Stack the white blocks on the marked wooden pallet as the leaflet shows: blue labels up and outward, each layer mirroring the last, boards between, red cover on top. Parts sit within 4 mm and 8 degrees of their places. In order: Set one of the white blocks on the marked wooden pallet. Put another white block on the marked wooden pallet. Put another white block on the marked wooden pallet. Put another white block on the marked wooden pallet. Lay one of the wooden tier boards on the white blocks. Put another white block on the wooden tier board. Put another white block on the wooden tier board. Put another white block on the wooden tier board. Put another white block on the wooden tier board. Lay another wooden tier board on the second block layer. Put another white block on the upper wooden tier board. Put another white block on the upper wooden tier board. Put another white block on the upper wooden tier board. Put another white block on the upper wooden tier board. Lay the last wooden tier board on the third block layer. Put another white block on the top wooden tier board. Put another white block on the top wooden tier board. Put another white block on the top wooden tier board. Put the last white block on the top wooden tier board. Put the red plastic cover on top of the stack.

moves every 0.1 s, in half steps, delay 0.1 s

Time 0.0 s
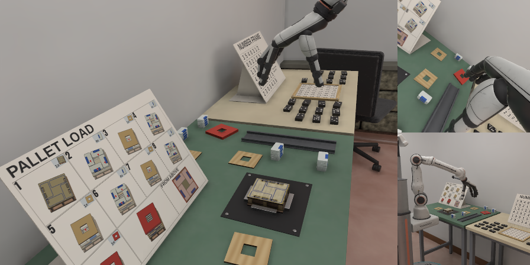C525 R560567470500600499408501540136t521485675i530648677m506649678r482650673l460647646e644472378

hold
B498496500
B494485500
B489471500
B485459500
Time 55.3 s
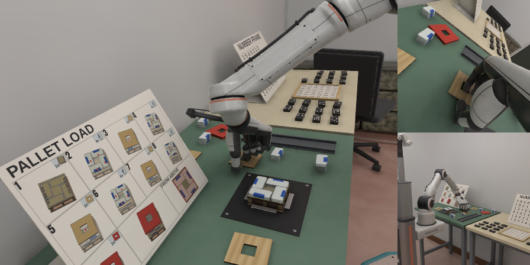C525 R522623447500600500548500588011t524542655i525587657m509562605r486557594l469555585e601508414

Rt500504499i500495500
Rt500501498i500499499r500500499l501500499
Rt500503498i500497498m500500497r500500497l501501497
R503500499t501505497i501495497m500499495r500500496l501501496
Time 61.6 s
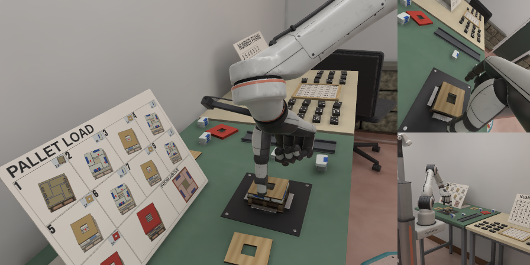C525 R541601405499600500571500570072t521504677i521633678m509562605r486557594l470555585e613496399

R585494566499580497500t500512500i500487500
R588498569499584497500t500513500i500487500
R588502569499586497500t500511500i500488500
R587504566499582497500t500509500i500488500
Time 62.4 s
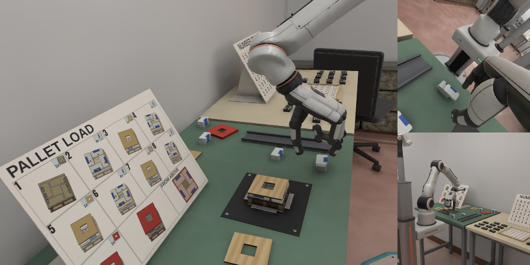C525 R571603430499600500596501472034t521528677i522604678m509562605r486557594l470555585e626486421

R522508516499520497500t500503500i500497500
R510506508t500501500i500498500
Rt500505499i500494499m500500498r500500498l500501498
Rt500501500i500499500m500500501r499500500l500501500
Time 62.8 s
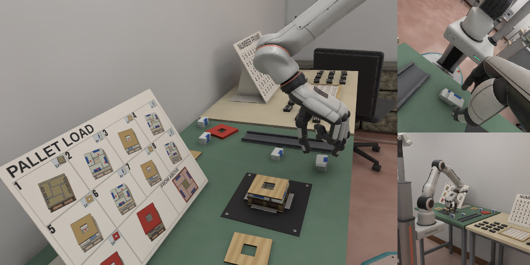C525 R574605432501600500593499463028t521531676i522599678m509562604r486557593l470556584e626485423

Rt500505499i500496499m500500499r500500499l500500499
R504500501t500501500i500499500m500500502r500500501l500500501
R504510499t500504500i500497500
R504522499501500503500t500503501l501500501
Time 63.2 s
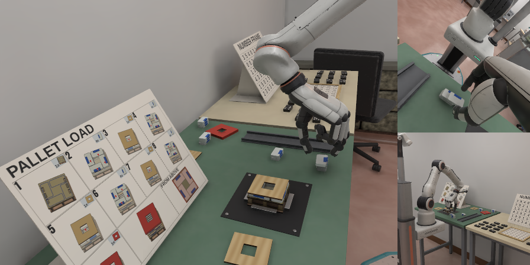C525 R574607432500600500593499464024t522534676i522598678m509561605r486557593l469556584e626486423

R504524499t500504500i500497500
R504518499t500504500i500497500
R502512501t499505500i499497500
R502506501i499497500
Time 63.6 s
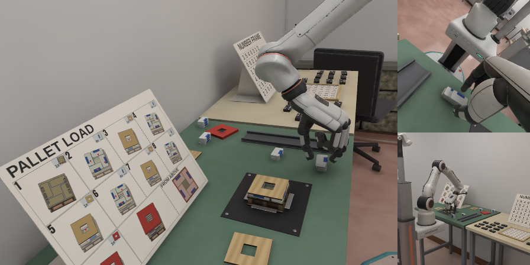C525 R574611432500600500593500464018t522539677i522595678m509561606r486557594l470556585e624487423

Rt500504500i500496500
Rt500505500i500496500
Ri500496500
Rt500504500i500496500
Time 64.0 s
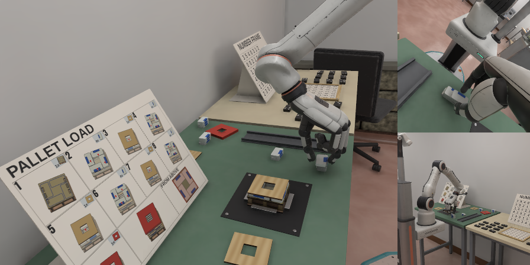C525 R574611432500600500593500464011t521544677i522591678m509561606r486557594l470556585e624487423

Rt500504500i500496500
Rt500505500i500495500
R502488501t500503499i500497499m500500499
R500478500500498500500t501506498i501494498m500500496r500501497l500500497
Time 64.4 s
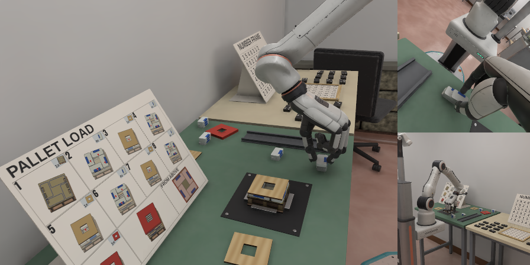C525 R574610432500600500593500464008t521546677i522589679m509562606r486557594l470556585e625486423

R491472495500490500500t501509497i501491497m500499495r500500496l501500496
R479472488500478500500t501510497m500500495r500500496
R459474479500456500500t501510497i501491498m500500495r500500496l501501496
R443478469503438499500m500500495r500500496
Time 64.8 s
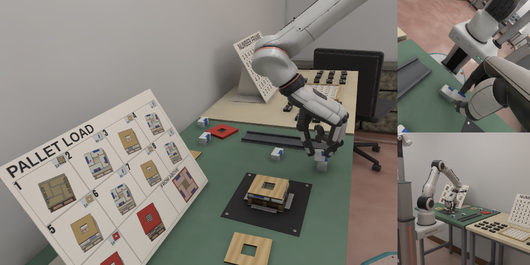C525 R569604429499600499598501482007t521547676i522589678m509562600r486557589l470556580e624486420

R428484462503426499500m500500496r500501496l501501497
R422488458502418501500m500500496r500501496l500501497
R422490458502416501500m500500496r500501496l500501497
R423490460502416501500m500500496r500501496l500501497
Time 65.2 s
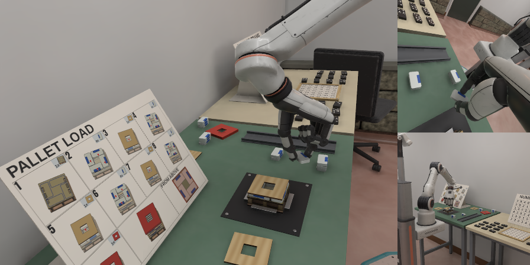C525 R552601420500600500592500540007t521547676i522589678m510562594r486558584l470558576e617491410

R425492461502420501500m500500496r499501496l500501497
R430494463501426503500
R443500469501440504500m499501497r499502498l500501498
R455502478501452504500
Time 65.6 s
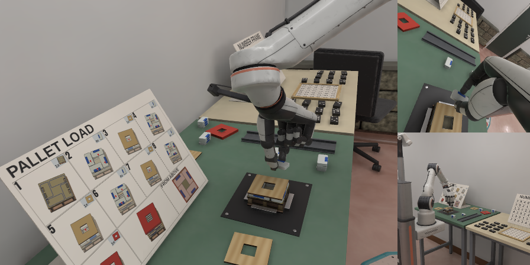C525 R537600412501600500557499582007t521547676i522589678m510562590r486559580l469559573e615494402

R471504486501468503500
R484506490501482503500
R494504498499490502500
hold
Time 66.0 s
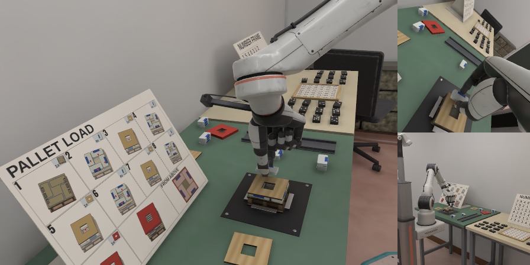C525 R533602410501600500542499591008t521547676i522589678m509563589r485560580l469559572e614495400

R502498501499500502500
hold
hold
R502504501499500502500
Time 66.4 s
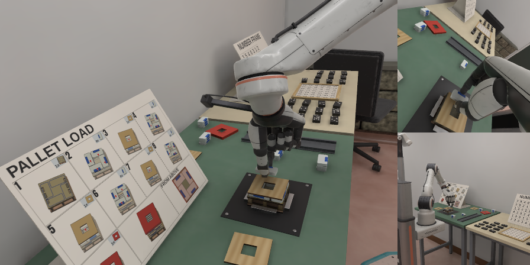C525 R532602410500600500542500591008t521547676i522589678m509563589r485560580l469559572e615494400

R502510501
R502514501
R502516501
R502512501
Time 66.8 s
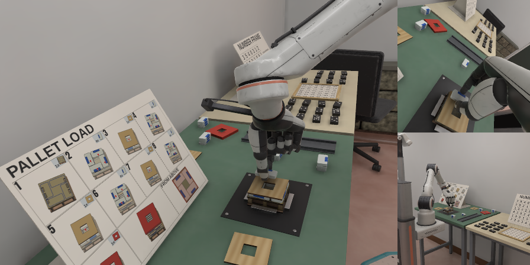C525 R532605410500600500542500591008t521547676i522589678m509563589r485560580l469559572e614495400

R502506501
R502502501
hold
hold
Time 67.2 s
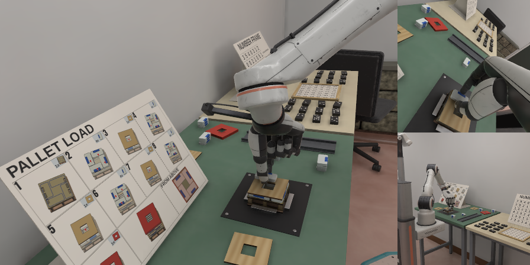C525 R532606410499600500542500591008t521547676i522589678m509563589r485560580l469559572e613496399

hold
R504498501t500505499i501495499
R504500501t500499500i500499500
Ri500501500
R502494501t500498500i499502500
R502486501t500498500
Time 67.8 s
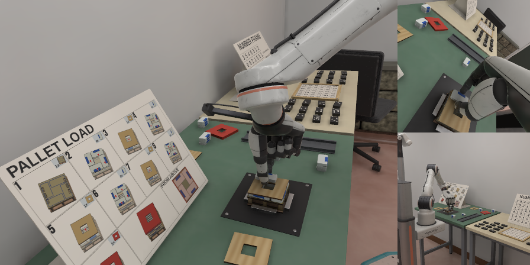C525 R532607410499600500542500591010t521545677i522590678m509563589r485560580l469559572e613496400

R502476501t500497500i499503500
R505468504t500491500i500508500m500497505r500498505l500499502
R508468513t500486500i500513500m500499510l501497508
R518480540500502500500t500483500i500516500m500499508r501496507l501498505
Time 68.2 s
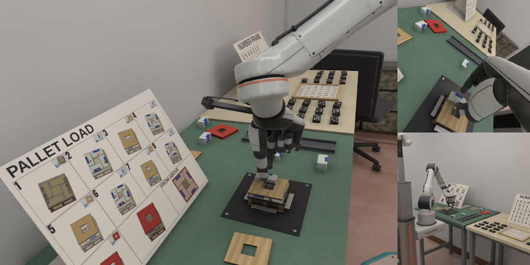C525 R533601410499600500542500591018t521539677i521596678m509561592r486559582l469558574e616493400

R528492567500504500500t500482500i500516500m500500505r500499508l502497505
R539506594500508500500m500501507l501498504
R547516614500510500500m500501507r500501505
R550524619500510500500r500500503
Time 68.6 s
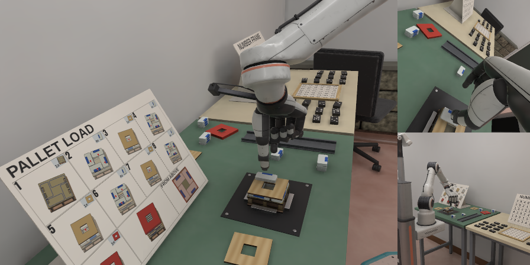C525 R539601427499600500546501589046t521520677i521614678m509561602r486557591l470555581e621489408

R546526611502508501500m500500502r500500502l500500502
R539524594503506499500m500500501l500501502
R532522573503506499500
R520518547
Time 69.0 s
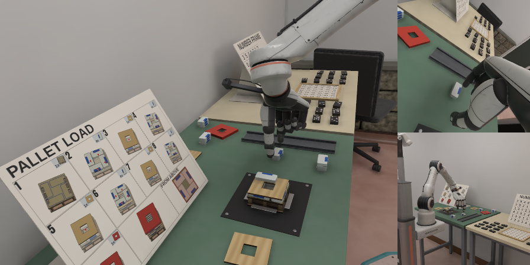C525 R548608451499600499551501586048t521518677i521614678m509562605r486557594l469555584e623487416

R512514525
R507508511
R503502503502502501500
hold
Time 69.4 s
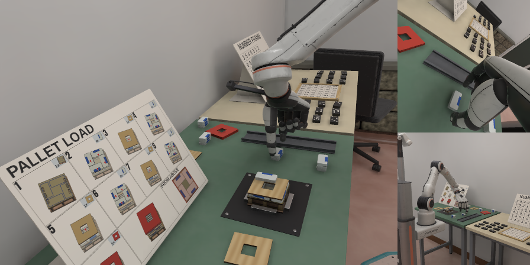C525 R549610455499600500552501585048t521518677i521614678m509562605r486557594l469555584e622487417

hold
R500504500501496498500t500505500i500495500
R500512500501494498500
R500514500500494500500t500505500i500495500
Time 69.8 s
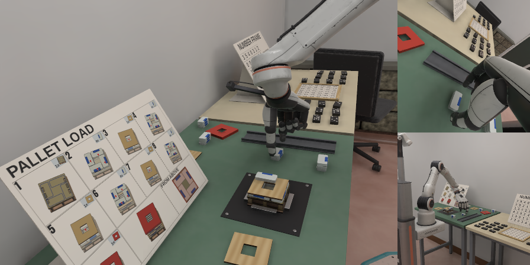C525 R549611455500600500550500586043t521522677i521611678m509562605r486557594l469555584e621488417

R500512500500494500500t500504500i500494500
R502510501t500504500i500494500
R503510499t500504500i500494500
R503508499t500504500i500493500
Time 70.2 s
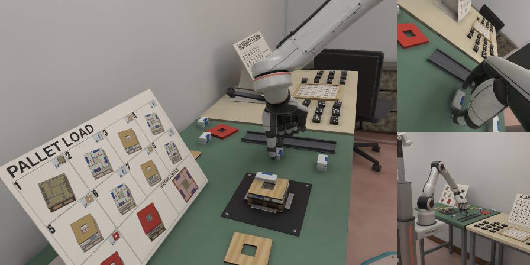C525 R549614455500600500548500588035t521526677i521604678m509562605r486557594l469555584e620489417

R502506501t500505500i500493500
Rt500505500i500493499
Rt500505500i500493499
Rt501502500i500495499
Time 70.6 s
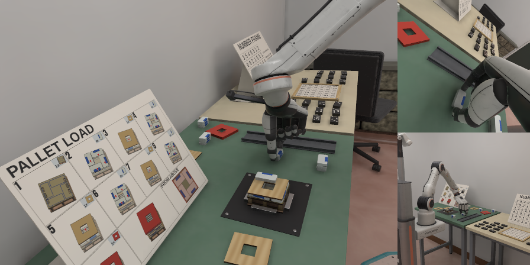C525 R549615455500600500548500588029t521530677i522599678m509562605r486557594l469555584e620489417

Rt501506499i501493499m500500497r500501497l501501498
Rt501510498i501489498m500499495r500500496l501501496
R503496499r500500496
R503486499t501511498i501489498m500500495r500500496l501501496
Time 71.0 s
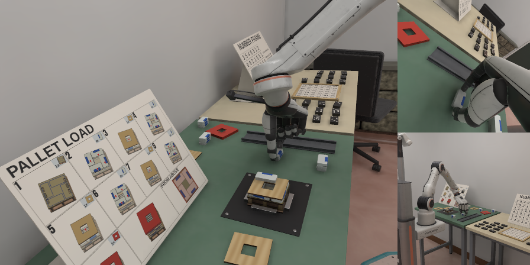C525 R549615455500600500548500588028t521530677i522597678m509561601r486557590l470556581e620489417

R503474499500502500500m500500495r500500496l501501497
R504464489500510500500r500500496l501501497
R505462472500520500500m500500496r500501496l500501497
R506466447500536500500m500500496r500501496l500501497
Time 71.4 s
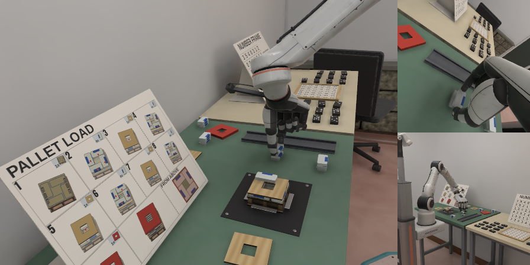C525 R549608452500600500555500584028t521530677i522597678m509561596r486557585l470558577e622488416

R503474425500552500500
R496482408500564500500t500511498m500501496r499501496l500501497
R490486401498570499500
R483488397496574499500
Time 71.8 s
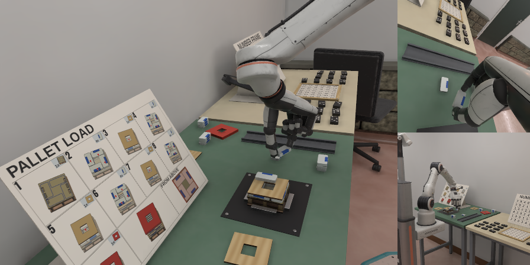C525 R548604432499600502586500550028t521530676i521597678m509562591r486559581l469559573e615493412

R476490398496574499500m500502498r500502498
R469490400496574501500
R463490405496572501500
R460492414496564501500
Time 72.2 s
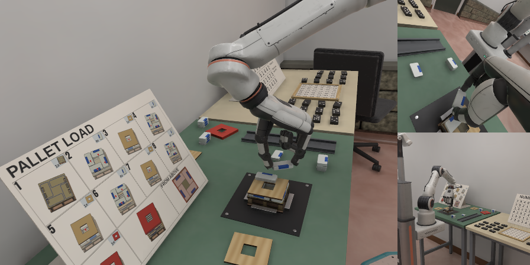C525 R542601410501600502600500497029t521530676i521597678m509564589r486560580l469559573e605502410

R458494426497556503500
R465498443497544503500
R474500459495532502500
R484504473495522502500
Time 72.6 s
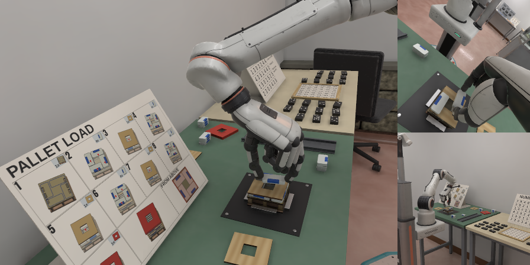C525 R534601396501600502592499461029t521530676i521597678m509564589r486560580l469559572e600509409

R492504487497512503500
hold
R500498500
R502498501
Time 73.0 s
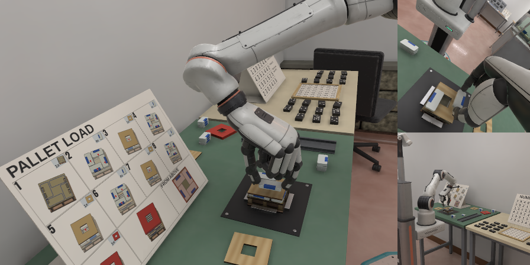C525 R533602394501600501591500458029t521530676i521597678m509564589r486560580l469559572e599510409

hold
R504500501
R508504503497502501500
R509510503497504501500
R507512505
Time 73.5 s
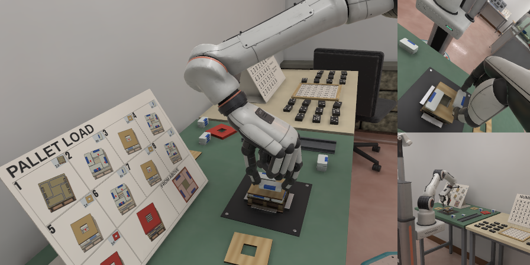C525 R534603395500600500590500457029t521530676i521597678m509564589r486560580l469559572e600509410

R504514501
R504512501
R504508501
hold
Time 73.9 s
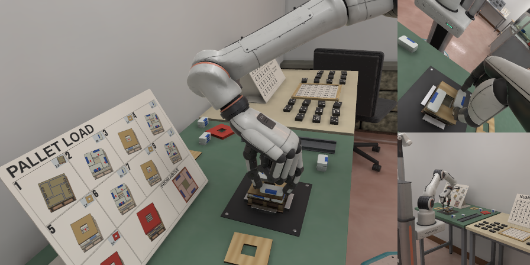C525 R534606395500600500590500457029t521530676i521597678m509564589r486560580l469559572e600509410

hold
hold
R502498501t500505499i500494499
R502500501t499500500i500499500
R502498501t500499500i500501500
